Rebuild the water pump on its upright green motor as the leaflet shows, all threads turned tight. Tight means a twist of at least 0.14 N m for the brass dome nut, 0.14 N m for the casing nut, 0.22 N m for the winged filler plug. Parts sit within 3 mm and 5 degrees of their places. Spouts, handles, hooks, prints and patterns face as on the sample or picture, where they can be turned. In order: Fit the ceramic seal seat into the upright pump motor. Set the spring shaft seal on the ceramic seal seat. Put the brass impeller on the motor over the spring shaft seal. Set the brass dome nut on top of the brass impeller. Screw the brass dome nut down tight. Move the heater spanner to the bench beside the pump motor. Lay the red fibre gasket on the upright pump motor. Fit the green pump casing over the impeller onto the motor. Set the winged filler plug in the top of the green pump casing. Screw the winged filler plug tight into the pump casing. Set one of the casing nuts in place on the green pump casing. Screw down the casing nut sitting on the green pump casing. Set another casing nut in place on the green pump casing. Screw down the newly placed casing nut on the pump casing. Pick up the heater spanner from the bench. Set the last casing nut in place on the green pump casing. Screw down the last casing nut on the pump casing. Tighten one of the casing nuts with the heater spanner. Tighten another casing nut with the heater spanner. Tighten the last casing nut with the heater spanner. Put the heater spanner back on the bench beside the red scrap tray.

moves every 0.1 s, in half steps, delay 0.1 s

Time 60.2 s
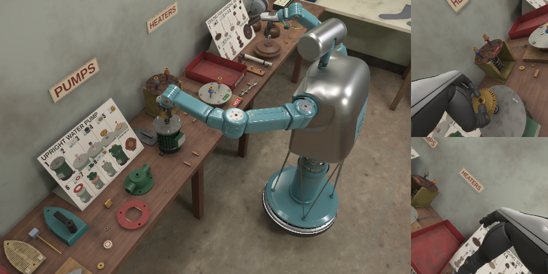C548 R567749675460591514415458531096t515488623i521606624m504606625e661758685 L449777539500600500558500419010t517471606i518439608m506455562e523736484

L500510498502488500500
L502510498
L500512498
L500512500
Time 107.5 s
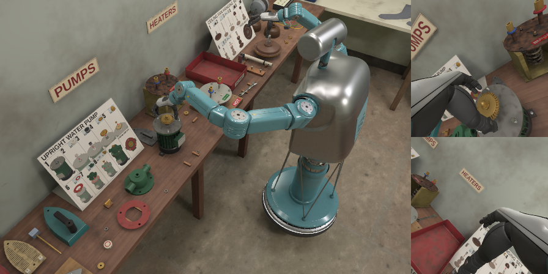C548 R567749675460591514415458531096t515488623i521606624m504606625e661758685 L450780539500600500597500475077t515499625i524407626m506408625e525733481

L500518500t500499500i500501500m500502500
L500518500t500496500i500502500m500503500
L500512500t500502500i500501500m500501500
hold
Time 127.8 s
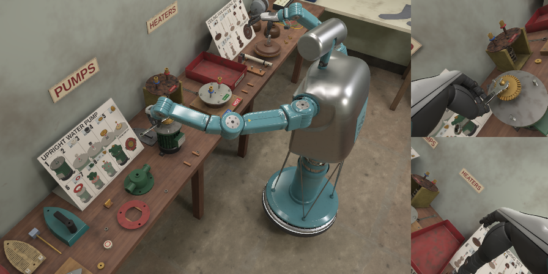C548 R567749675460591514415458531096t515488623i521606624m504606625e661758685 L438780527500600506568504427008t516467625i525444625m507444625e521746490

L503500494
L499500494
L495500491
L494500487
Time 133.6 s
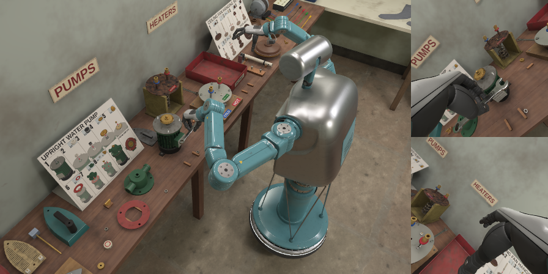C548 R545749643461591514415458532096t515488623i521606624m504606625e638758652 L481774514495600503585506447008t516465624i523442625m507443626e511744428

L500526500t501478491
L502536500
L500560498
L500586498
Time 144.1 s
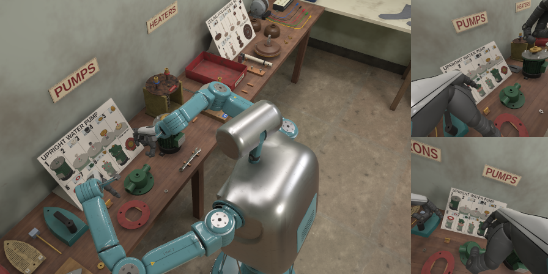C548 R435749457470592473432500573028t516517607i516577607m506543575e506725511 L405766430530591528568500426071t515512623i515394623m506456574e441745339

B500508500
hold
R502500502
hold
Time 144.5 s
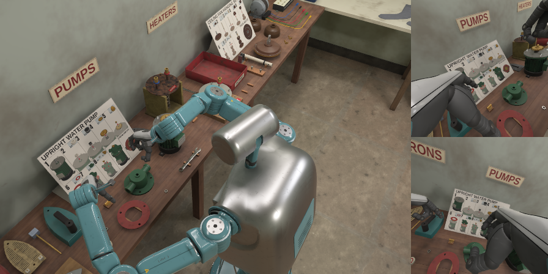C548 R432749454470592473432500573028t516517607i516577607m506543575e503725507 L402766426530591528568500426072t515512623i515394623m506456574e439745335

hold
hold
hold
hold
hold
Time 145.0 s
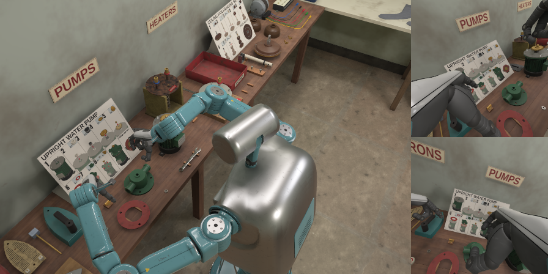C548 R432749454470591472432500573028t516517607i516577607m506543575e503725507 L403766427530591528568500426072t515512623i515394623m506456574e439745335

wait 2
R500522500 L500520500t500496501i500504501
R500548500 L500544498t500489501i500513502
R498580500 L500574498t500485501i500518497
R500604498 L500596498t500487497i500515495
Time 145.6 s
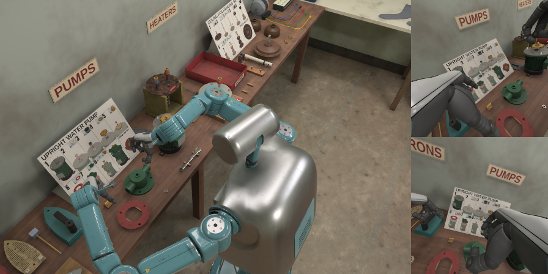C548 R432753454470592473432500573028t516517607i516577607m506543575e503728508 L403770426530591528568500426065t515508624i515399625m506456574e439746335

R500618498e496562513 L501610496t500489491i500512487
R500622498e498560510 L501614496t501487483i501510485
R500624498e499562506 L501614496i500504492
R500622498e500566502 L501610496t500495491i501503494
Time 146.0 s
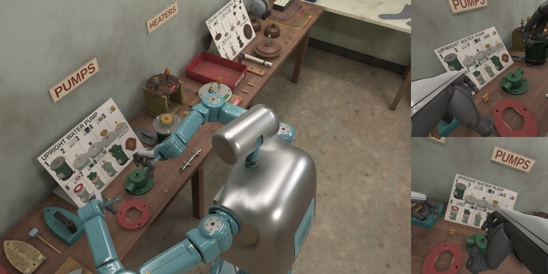C548 R432777453470591473432500573028t516517607i516577607m506543575e502741510 L403792426530591528568500426037t516490617i516420613m506456574e441752332

R500622498e500566498 L501594496t499499499i499500500
R500618498e503564494 L500572498t500496500i501505498m500500498
R500600498e503554492 L500544500t500498500i500501500m500501500
R500576498e503542492 L500522500t501494498i501505498m500500498
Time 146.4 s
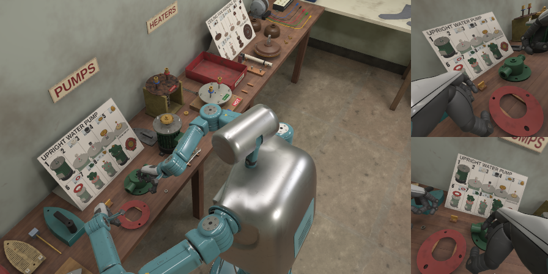C548 R432804453471591472432500573028t516517607i516577607m506543575e502755510 L403812425530591528568500426030t516484609i516422609m506456574e441758333

R500548500e503526494 Lt500501498i500499499m500500501
R500524500
R500508500 L500500500
Lt500501500
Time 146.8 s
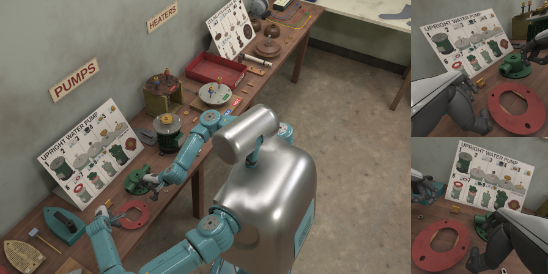C548 R432815453470591472432500573028t516517607i516577607m506543575e503761508 L403815425530591528568500426027t516482607i516424607m506456573e441759333

hold
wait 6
L500498500
hold
hold
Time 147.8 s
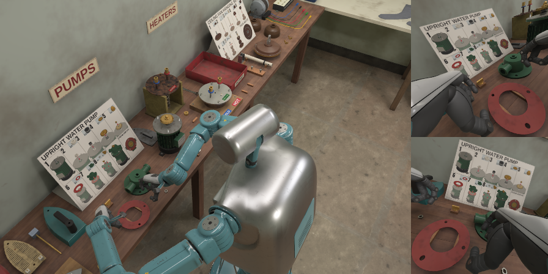C548 R432815453470591472432500573028t516517607i516577607m506543575e503762508 L403815425530591528568500426028t516483607i516423607m506456574e441759333

hold
R501516496 L502516500
R499532494 L504532501
R497546491 L508546501498498500500
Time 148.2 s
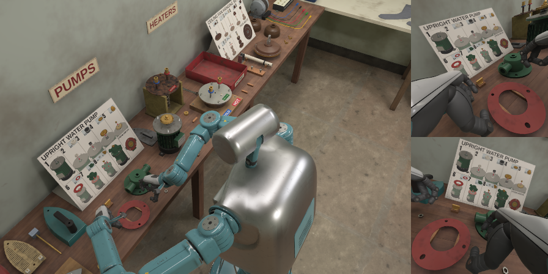C548 R432818452471592472432500573028t516517607i516577607m506543575e503762508 L403817425530591528568500426028t516483607i516423607m506456574e441759333

R496552489500500502500e509552483 L508552501
R498552489e513562482 L508554501
R497548491e515556484 L506548501
R499536496e512542488 L504538501
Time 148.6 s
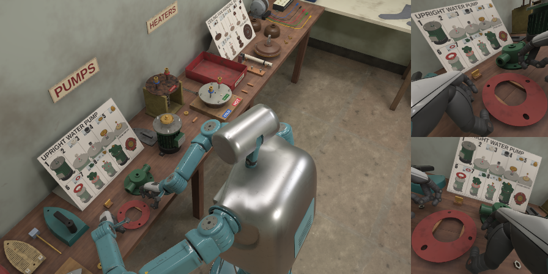C548 R432828450470591472432500573028t516517607i516577607m506543575e504772505 L405828425530591527568499427028t516483607i516423607m506456574e441762335

R498524498e511530492 L502526500
R496512497e508520491 L504512503
R495504495e506514491 L503504505
R495502495e503514492 L505500505
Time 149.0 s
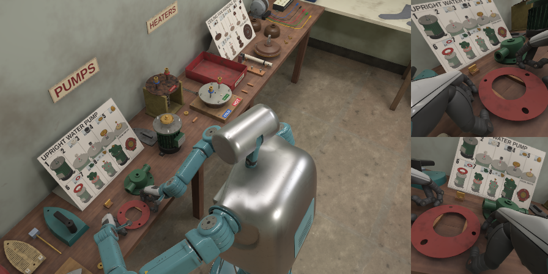C548 R431833449470591472432500573028t516517607i516577607m506543575e506779502 L405833426530591527568500427028t516483607i516423607m506456574e441765336

R495500495e503514492 L505500505
R497500495e504514490 L505500505
R495498495e504512490 L505498505
R497500495 Li500499500
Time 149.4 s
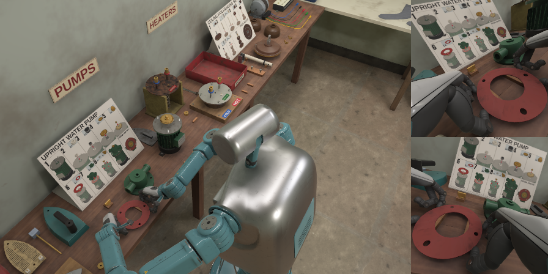C548 R430833449470591473432500574029t515517607i516577607m506543575e507782501 L406833427530592527568500427029t515483607i516423607m506456574e441765336

hold
Rt501499500i500500501
Li500500501
Rt502499500 Lt501501500
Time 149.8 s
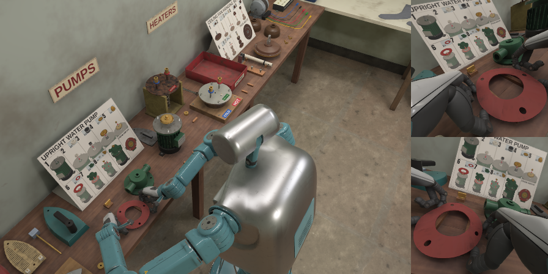C548 R430833449470591473432500574029t515517607i516578608m506543575e507783500 L407833427530592527568500427029t515483607i516422607m506456574e441765336

R498492498i500499500 L502492502
R498482498 L502484502
R500472498 L502474502t502500500
R500466498i500499500 L501468504
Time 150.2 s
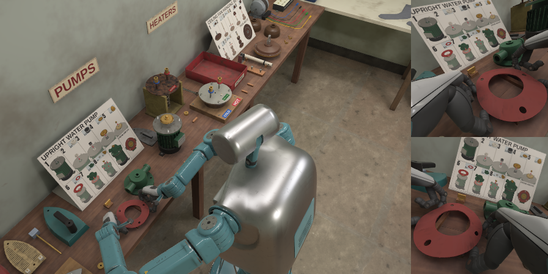C548 R430831449470591473432500574029t516516607i516578608m506543575e507782500 L407830427530592527568500427029t515484607i516422608m506456574e441764336

R502454502 L503454509
R505442507 L506442513e497474495
R511434518500502500500e495466528 L512432526500502500500
R519430532500504500500 L518430539500504500500i500501499
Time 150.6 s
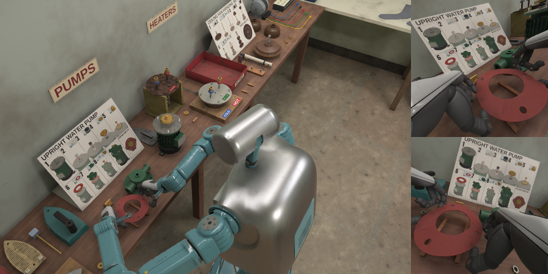C548 R431820450469591473432500574029t517516607i516578608m506543575e506779503 L407820428530592527568500427029t516483607i516422608m506456574e441761334

R525438543500506500500 L523438555500508500500
R532448552500508498500 L526448565500510500500
R535456558500510498500t499500500 L528456574500510500500
R536462563500510500500i500499499e526482553 L532462576500510500500
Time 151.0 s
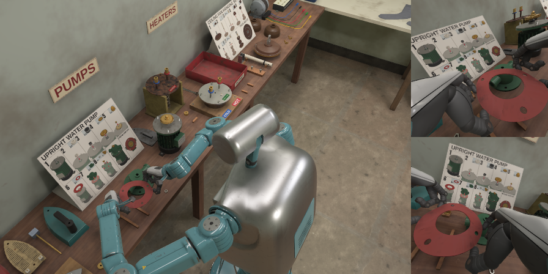C548 R437808460468591474437500577029t517516607i516578608m506543575e508774511 L412808440531592525564500423029t516483607i516423607m506456574e438758339

R536464563500508500500e530480554 L534464577500510500500
R536464563500508500500e532482550 L532464576500510498500
R536464563500510500500t501500500e535482548 L532462578500510498500i500499500
R536466563500510498500 L532464578500510500500
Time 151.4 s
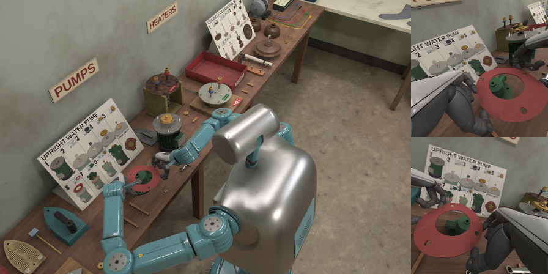C548 R444800474466591476442500582029t515516607i516577607m506543575e515771523 L418800455533591523558499419029t516483607i516423607m506456574e433757351

R538466563500508498500 L534466578502510500500i500499501
R536464563500508500500i500499500 L534464577502508500500t502500500e486484571
R536464563500510500500 L534464577500508500500
R536464563500510498500i500498501e544476540 L532464576500510500500
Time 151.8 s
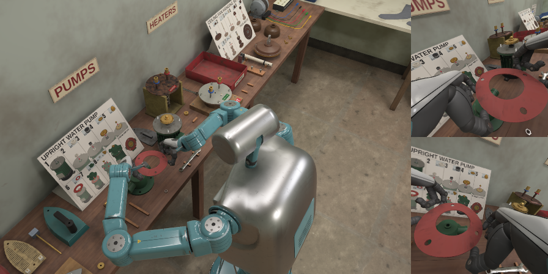C548 R452793487464591479448500586029t516516607i516577607m506543575e524768532 L425793471535591521553500415029t516483607i516422608m506456574e429755366

R536464563500508498500e548474538 L534464578500510500500
R536464563500508500500e551476537 L534464578500510500500
R536466563500508500500e551478535 L534464577500508500500
R536466563500510500500 L534466577500508500500
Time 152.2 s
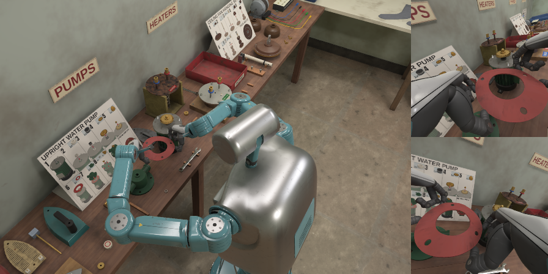C548 R460786501463591481454500589029t516516607i516577608m506543575e534763540 L432786487536591518546499411029t516484607i516422608m506456574e429752382

R536464563500510500500 L534464577502510500500
R536464563500508498500 L534464578502510500500
R536464563500508498500i500499499 L534464578500508500500
R534466562500508500500 L534464577500508500500
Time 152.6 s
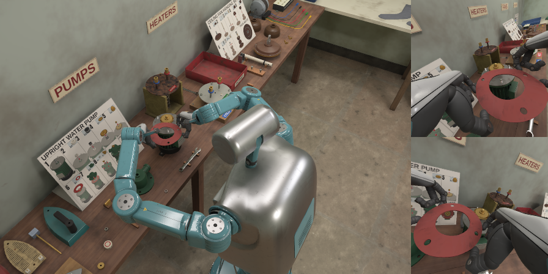C548 R468778515462591484461500592029t516516607i516577608m506543575e545759546 L438778502538591516540499408029t516484607i516422608m506456574e432748399

R534466562500508500500e558474518 L534464577500510502500
R534466562500510500500 L534466577502510502500
R533472558500510500500 L533474572502508500500e554470578
R528484549500508500500 L530484564500506500500e556468568
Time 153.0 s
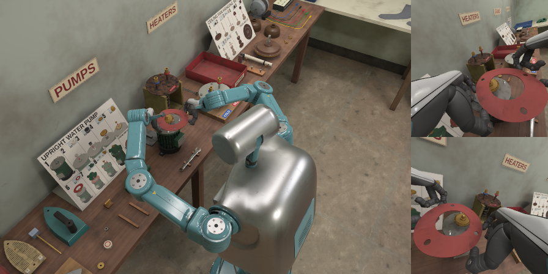C548 R476772528461591486467501595029t516516607i516577607m506543575e557754550 L445771518538591513533500406029t516484607i516422608m506456574e441744416

R519502533 L521500544500504500500e541478545
R509518518 L512516524e521492522
R503514507502500500500 L504514511502502500500e509498510
Ri500499500 L504506503
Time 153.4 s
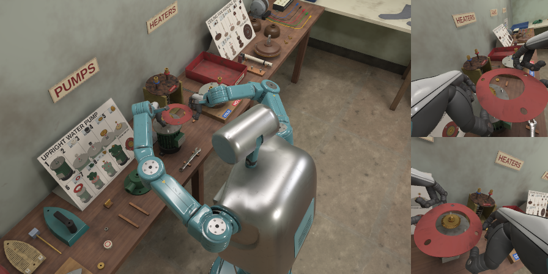C548 R479772535461591487470500595029t516516607i516577607m506543575e565754551 L448772526539591512530499405029t516484607i516422608m506456574e450739426

hold
R498502498
L502500502
Rt500501500i500499500 B501500500
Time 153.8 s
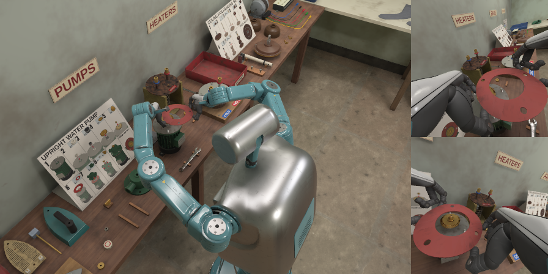C548 R479773535461591488470500595029t516516607i516577607m506543575e566754550 L448773526539591512530500405029t516484607i516422608m506456574e450739426

Ri500500501 B502499500
B504499500
B505500501
Ri500499499 B506500501
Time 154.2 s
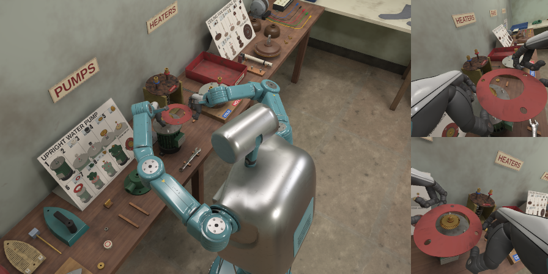C548 R478773536461591488470500595028t516517607i516578608m506543575e565754551 L448773527539591512530500405029t516484607i516422608m506456574e449739427

Rt501499500 B508500501
B509499501
B509499501
Ri500498500 B510499501
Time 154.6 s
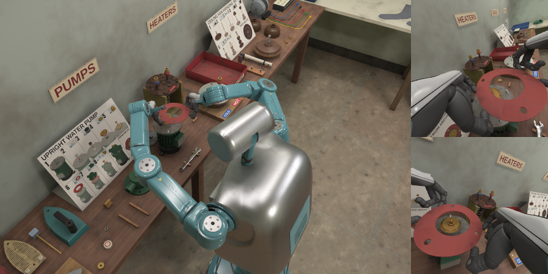C548 R475773538461591488470500595029t516517607i516578607m506543575e562754553 L444773528539591512530500405029t516484607i516422608m506456574e447739429

B510500500
B510500500
B509499501
B509499501
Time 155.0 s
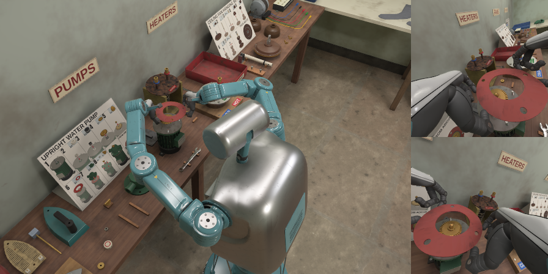C548 R471773540461591488470500595029t516517607i516577607m506543575e558754556 L440773531539591512530500405029t516484607i516422608m506456574e443739431

B508499501
Rt499500500 B508500501
B507500501
B505500500
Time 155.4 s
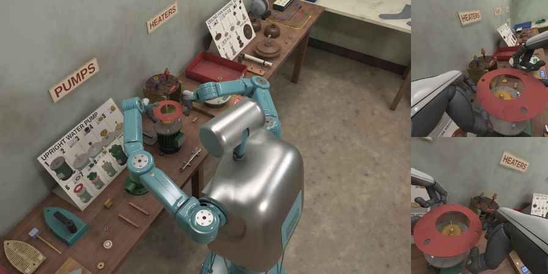C548 R468773542461591488470500595029t516517607i516577607m506543575e555754558 L437773532539591512531500405029t516484607i516422608m506456574e440739433

B503500500
hold
Rt501500500 B501500500
B503499500
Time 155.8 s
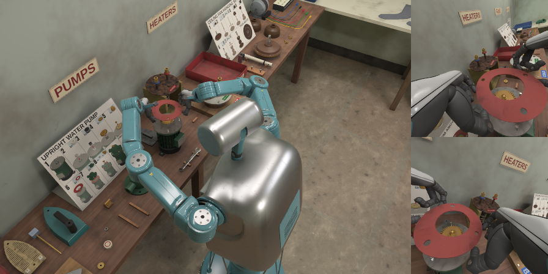C548 R467773543461591488470500595029t515517607i516577607m506543575e553754559 L436773533539591512531500405029t516484607i516422608m506456574e438739434

B505499501
B506500501
hold
hold
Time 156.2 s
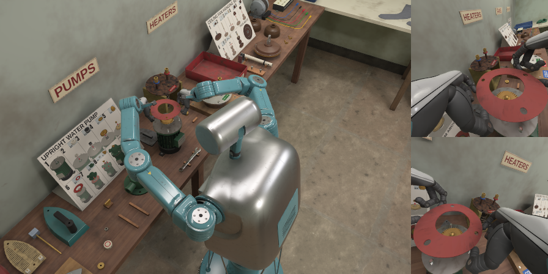C548 R465773544461591488469500595029t516517607i516577607m506543575e552754560 L434773534539591512531500405029t516484607i516422608m506456574e437739435

hold
hold
hold
R500506500500500500500 L500506500
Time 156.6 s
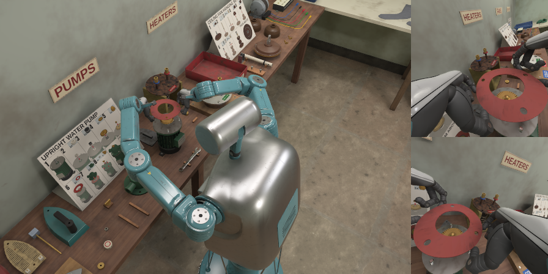C548 R465773544461591488469500595029t516516607i516577607m506543575e552754560 L434773534539591512531500405029t516484607i516422608m506456574e437739435

R500512500 L500512500
R500516500 L502516500
R500518500 L502518502
R500520500 L500520502
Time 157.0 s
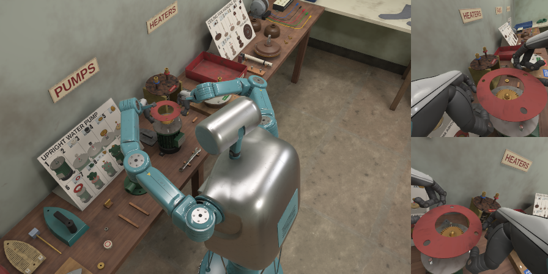C548 R465775544461591488469500595029t516516607i516577607m506543575e552755560 L434775534539591513531500405029t516484607i516422608m506456574e436741434

R502520500 L500520502
R502514500 L498514500
Ri501500500
hold
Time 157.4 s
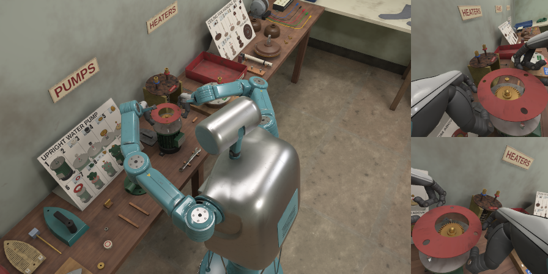C548 R466779544461591488469500595029t516516607i516577608m506543575e554756560 L434778534539591513531500405029t517484607i516422608m506456574e436743434

hold
Lt500500499
Ri499500500
hold
hold
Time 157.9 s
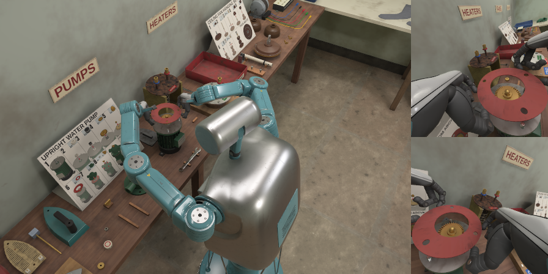C548 R466779544461591488469500595029t516516607i517577608m506543575e554756560 L434778534539591513531500405029t517483607i516422608m506456574e436743434

R500512498 L502512498t499501500
R502524498 L502524498
R502532498 L502532498
R500536498 L502536500
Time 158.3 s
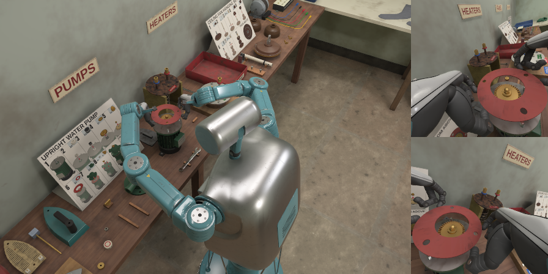C548 R466781544461591488469500595029t516516607i516577608m506543575e554757560 L434781534539591513531500405029t516483607i516422608m506456574e436744434

R500536500 L500536500
R500532500 L500532500
R500526500 L500526500
R500520500 L500520500
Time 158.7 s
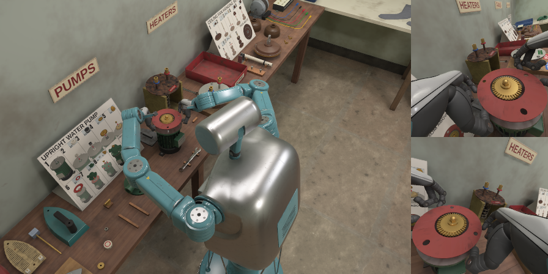C548 R466788544461591487469500595029t516516607i516577608m506543575e556760559 L434788534539591512531500405029t516484607i516422608m506456574e435748434

R500518500 L500518500
R500516500i500499499 L500516500
R500516500 L500516500
R500516500 L500514500
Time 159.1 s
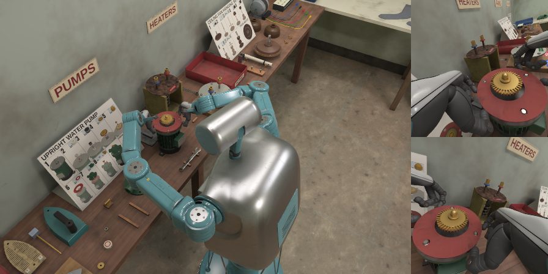C548 R466792544461591488469500595029t516516607i516577607m506543575e557762559 L434792534539591513531500405029t516484607i516422608m506456574e435751433

L500510500t501500500i500501500
Ri500500501
hold
hold
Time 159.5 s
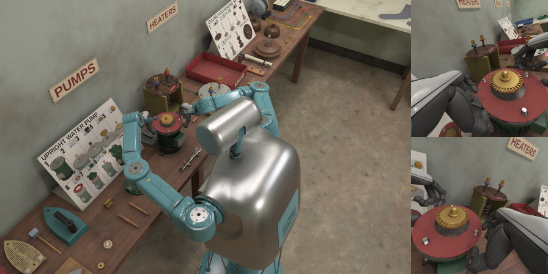C548 R466794544460591488469500595028t516517607i516577607m506543575e557762559 L434793534538591513531501405029t516484607i516422607m506456574e435751433

Rt499500500
R500506502t498497502i499502502 L500508500t500503502i499498502
R502506502i499503502 L498508500i499498502
R506506503t498496502 L494508499t499504502
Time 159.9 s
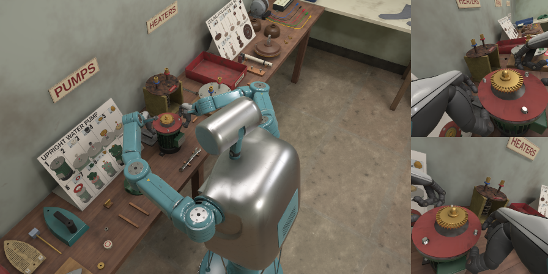C548 R466794544460591487469500595030t516516607i516578609m506543575e557762559 L434793534539591513531500405030t517484607i516422609m506456574e435752433

R506502503t500499501i500501500 L492508497
R510496504 L490502496
R515492505t501501500 L487490496t499499500i500500499
R519484505 L483484495
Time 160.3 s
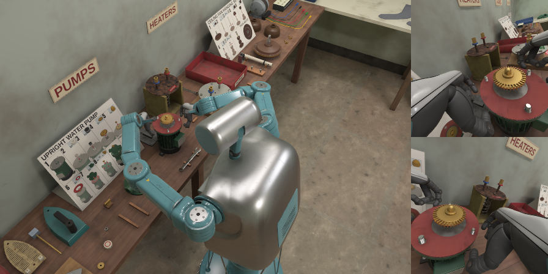C548 R468794544461591488469500595033t515514609i516580609m506543575e559762559 L432794533539591512531500405034t516487609i515421610m506456574e435752433

R519476507 L481476493
R515478507 L483478493
hold
L498498500
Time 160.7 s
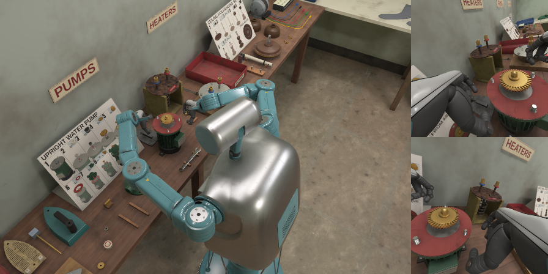C548 R471790546461591488469500595032t516514609i516580609m506543575e563759559 L428790532539591513531500405032t515486608i516421609m506456574e435750433

R500500500
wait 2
Lt500500501i500499502m500500501
Lt501504507i500493510m500499512
Lt502513513i502484515m499491532
Lt501521514i503481513m498462547
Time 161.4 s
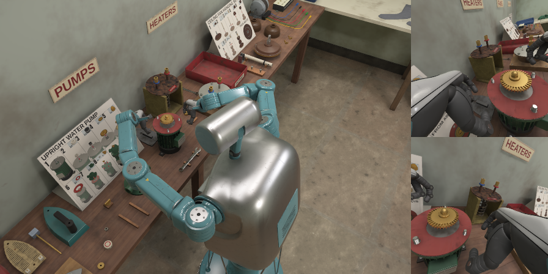C548 R472790546461591488469500595032t516514609i516580609m506543575e563759559 L428790532539591513531500405034t515486610i515418612m506457577e435750433

Lt498521508i505485507m498441539
Lt501515502i504493502m499446520
Lt499506499i503495499m500473502
Lt500503499m500489499
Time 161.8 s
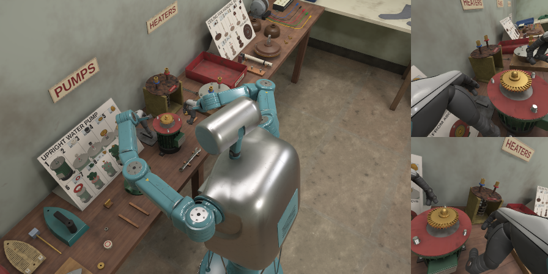C548 R472790546461591488469500595032t516514609i516580609m506543575e563759559 L428790532539591513531500405094t516510624i520397625m504405626e435750433

hold
Lt499501500
hold
R498496500502498500500 L500500500500498500500t499495502i501500500m500502500
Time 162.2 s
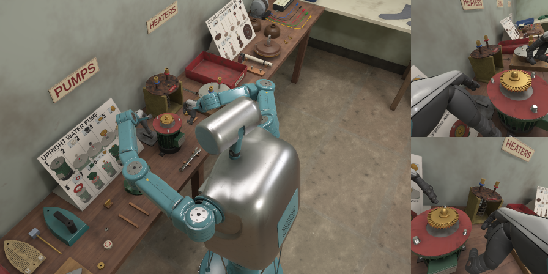C548 R472790546461591488469500595032t516514609i516580609m506543575e563759559 L428790532539591513531500405096t515513623i521398625m504394626e435750433

R496482501508490499500 L497500491500490502500t500497501i500499500m500501500e483488481
R494464501514480500500 L493504479498480502500t500491502i500504501m500503500
R491444503524470500500 L489512445498472502500t500498501i500499500m500503500
R489428504533460499500 L484520414498468502500t500492502i500501500m500502500
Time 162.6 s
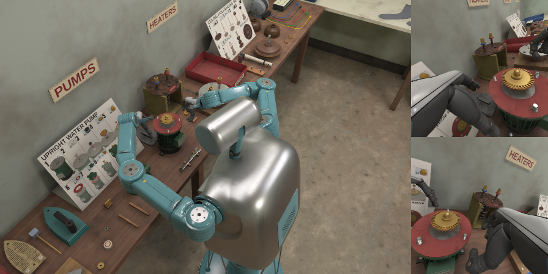C548 R471785546462592491460492591032t516514609i516580609m506543575e564757559 L427791529536592515541499409093t515507625i521401626m504396625e431748429

R485416504536452500500e514466502 L479526393500468502500t500501500i500498499m500499500
R485412506538450500500e514462500 L478528385498468500500t500502500m500501500
R487412506538450500500e514470500 L481530383498468500500
R487412506538450500500 L478530385498466502500
